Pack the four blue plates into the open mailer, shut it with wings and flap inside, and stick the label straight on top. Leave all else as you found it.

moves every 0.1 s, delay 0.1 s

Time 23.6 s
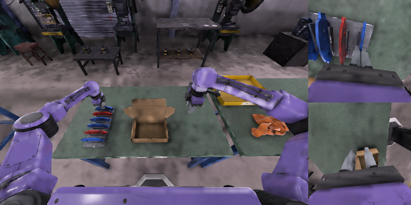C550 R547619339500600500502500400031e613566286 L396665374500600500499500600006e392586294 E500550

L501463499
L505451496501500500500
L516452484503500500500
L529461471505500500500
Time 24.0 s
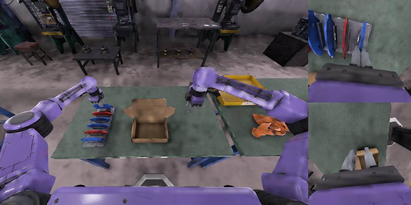C550 R548619339500600500502500400031e613566286 L397654374499600501499499600006e389582291 E500550

L541477457507500500500e466489463
L549487450508500499500
L553494446508500499500
L554495445508500499500
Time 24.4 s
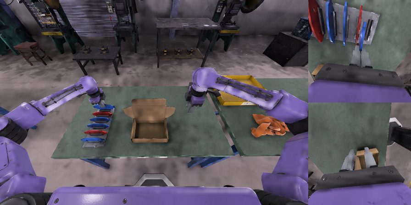C550 R547619339500600500502500400031e613566286 L409644361499600509498491600006e378576280 E500550

L555496445508500499500
L555496446508500499500e492501484
L558497451509501499500e498502496
L561498458510501500500e506503510
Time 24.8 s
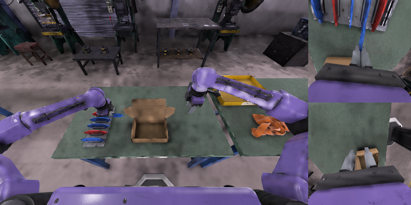C550 R547619339500600500502500400031e613566286 L432643340499598522498478598006e372576271 E500550

L566500470510501500500e517502528
L570501482509500500500e529504543
L572503496509500499500
L571504505509500499500
